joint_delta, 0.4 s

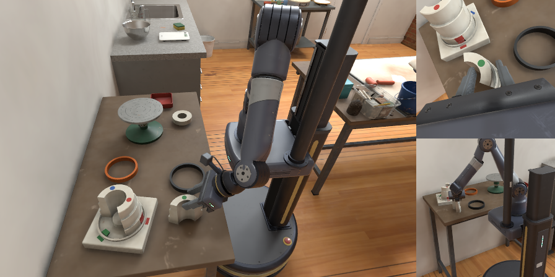R joints -70 38 102 122 -57 130, 345 321 94, 67 -24 -70, -33 -94 0, 42. Torso joints 515. Base. Camera 357 750 700, -11 -75 -65, -99 12 3

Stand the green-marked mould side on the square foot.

R499501498501499500458 B500500500
